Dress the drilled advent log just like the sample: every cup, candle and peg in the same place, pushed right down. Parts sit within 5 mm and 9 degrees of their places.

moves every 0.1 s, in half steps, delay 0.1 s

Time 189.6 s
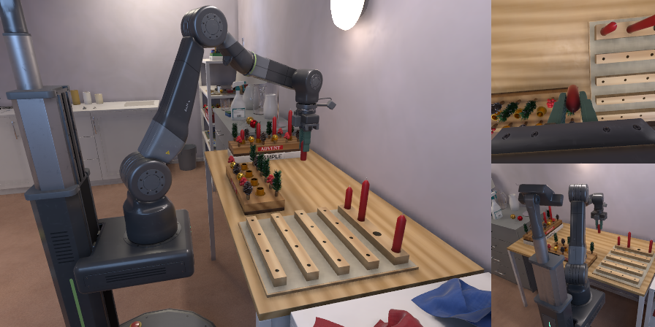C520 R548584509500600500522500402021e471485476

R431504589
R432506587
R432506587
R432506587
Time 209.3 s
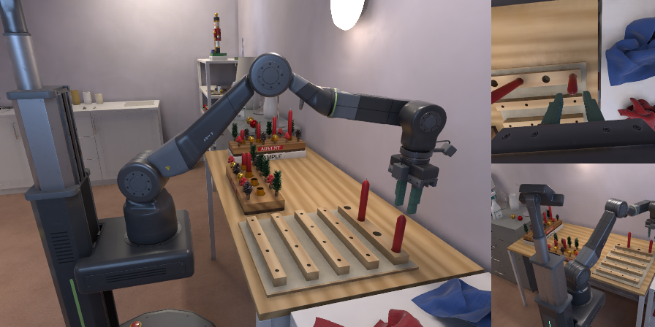C520 R602598423500600500522500402034e515514443

hold
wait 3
R498498504
R497498505
hold
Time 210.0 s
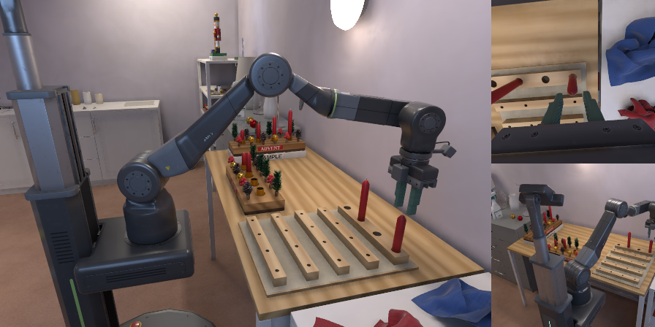C520 R602598423500600500522500402034e515514443

hold
hold
R497510501
R497522501500500500497
R498534499
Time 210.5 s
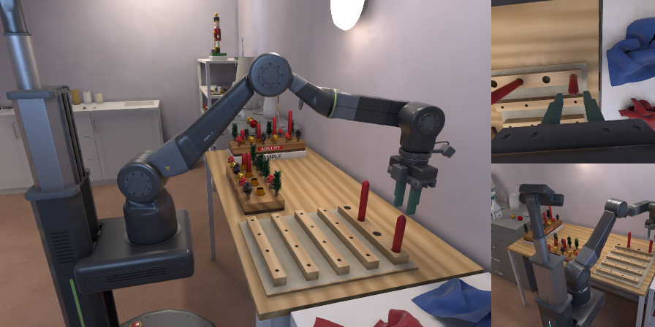C520 R602600423500600500522500402034e516515443

R498538499
R497540501
R497536501501500498497
R499526502
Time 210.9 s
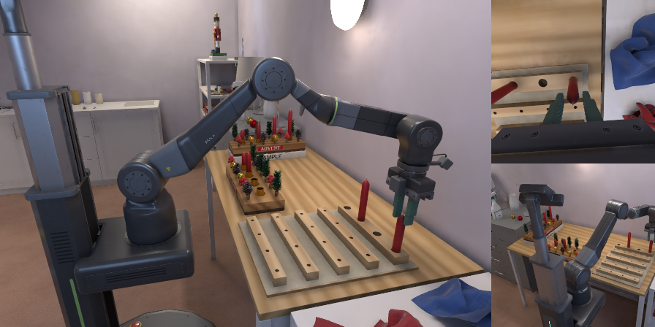C520 R602608423499600500522500402029e518517443

R499516502500500500497
hold
R497500501498500499497
hold
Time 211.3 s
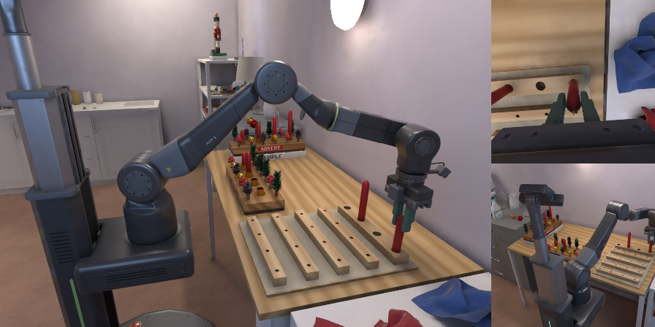C520 R602612423500600500522500402023e518518443

R497498501500500500497
hold
hold
R497484501
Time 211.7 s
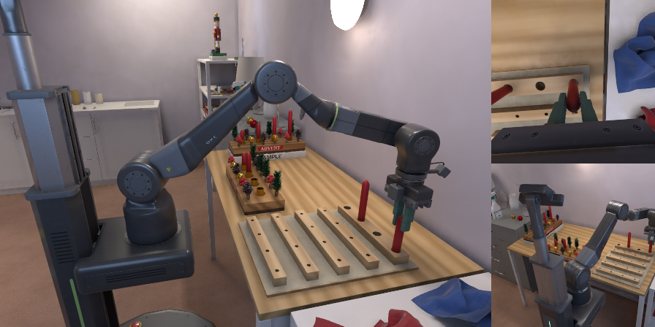C520 R602612423500600500522500402021e518518443

R497466501
R497446501
R496436504
R484430519
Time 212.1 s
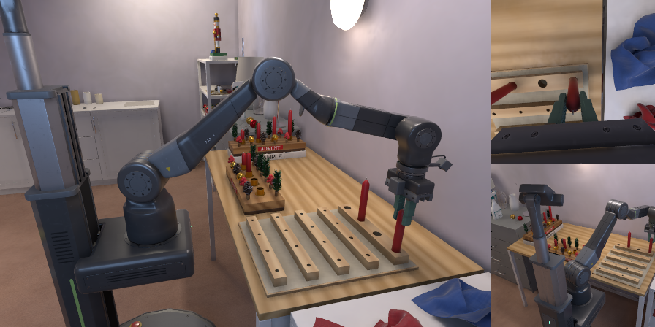C520 R602604423500600500522500402021e516515443

R466432537
R446446558
R434460574
R427470582
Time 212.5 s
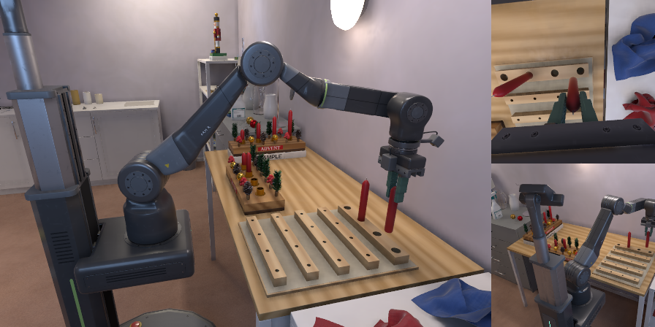C520 R594592433500600500522500402021e505503448

R427474582
R427474582
R427474582
R427474582
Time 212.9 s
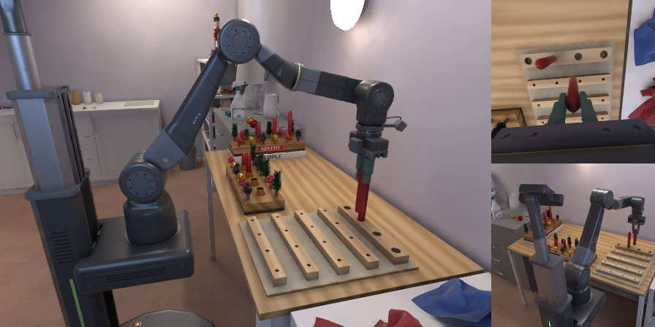C520 R579586450500600500522500402021e491492455

R427474582
R427474582
R427474582
R428474580
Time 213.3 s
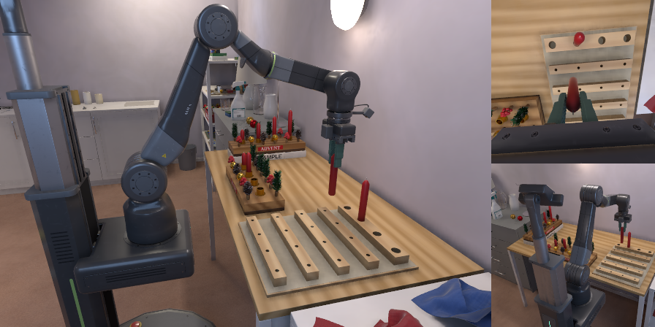C520 R563581468500600500522500402021e477485461

R427474580
R427474580
R427474582
R427476582
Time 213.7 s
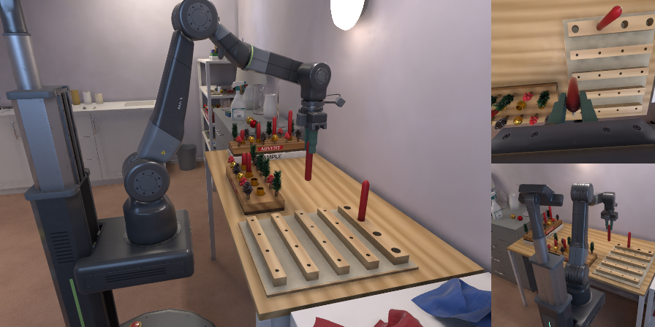C520 R548576485500600500522500402021e464480464

R426482581
R427488580
R427496582
R427498582
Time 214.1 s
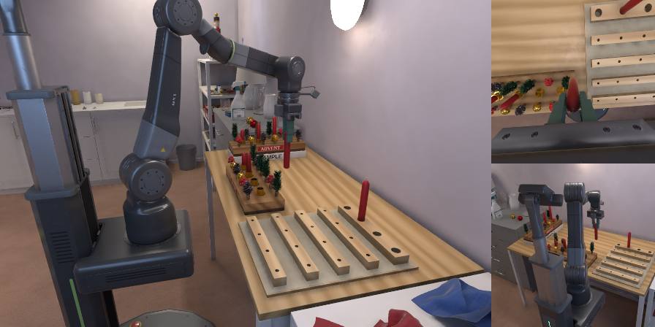C520 R533573503500600500522500402021e455478466

R428504582
R430520577
R436540571
R449558557
